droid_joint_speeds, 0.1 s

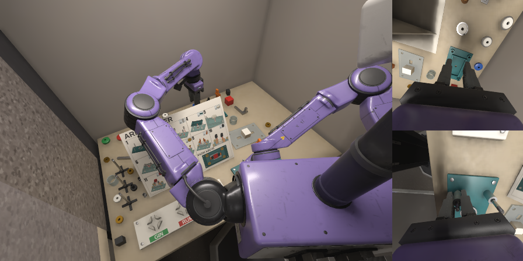R joints 111 2 72 125 78 76 -33, 228 54 51, 0 -1 -100, 77 64 0, 19. L joints 119 41 57 77 -35 -100 3, 592 280 172, 1 0 -100, 83 55 0, 29. Torso joints 749. Base. Camera -81 246 747, 64 4 -77, -2 -100 -7

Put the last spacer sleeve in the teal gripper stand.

[-0.05, -0.03, -0.07, -0.02, -0.07, -0.05, 0.05, 1.00, -0.01, -0.01, 0.00, -0.01, 0.00, 0.00, 0.00, 0.69, 0.000, 0.000, 0.000, 0.00]
